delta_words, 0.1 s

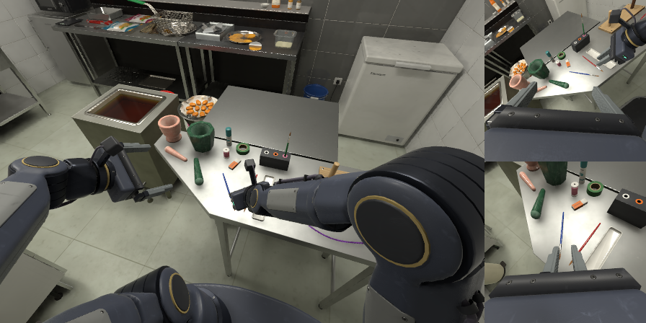R -3 579 395, -29 74 61, 91 1 41, 23. L -216 404 349, 46 59 66, 54 41 -74, 110. Camera 1542, 0 74 68, 100 0 0

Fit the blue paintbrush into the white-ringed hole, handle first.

R left 24 down 29 away 7 tipaway 1 cw 6 tipright 1 L right 0 tipaway 0
